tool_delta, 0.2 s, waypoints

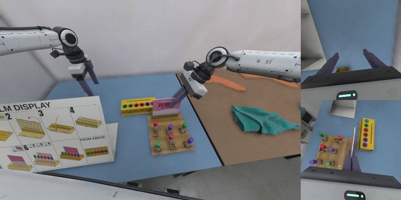R 101 382 316, -49 87 -6, -12 0 99, 3. L -322 380 432, -1 100 1, -13 -1 99, 102. Base. Head 8 48. Camera 499, 0 74 67, 100 0 0

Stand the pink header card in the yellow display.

R531515483500500500497 L500500500 B500500500 E499500
